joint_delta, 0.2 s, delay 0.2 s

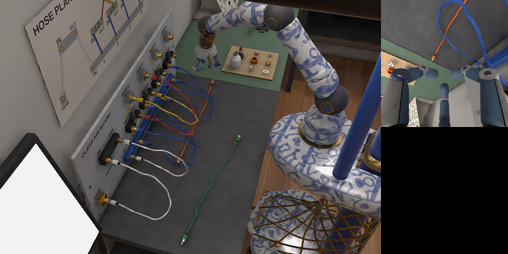R joints -1 37 -10 88 -8 46 -16, 612 -102 967, 15 -22 -96, 96 28 9, 27, tips 0 -21 132, 18 11 132, -19 11 132. Torso joints 551. Base. Camera -54 1099 2029, 36 -59 -72, -86 -52 -1

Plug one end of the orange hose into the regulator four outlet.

R482601409435558519766499t500501499i500500500m500500500 B500500500
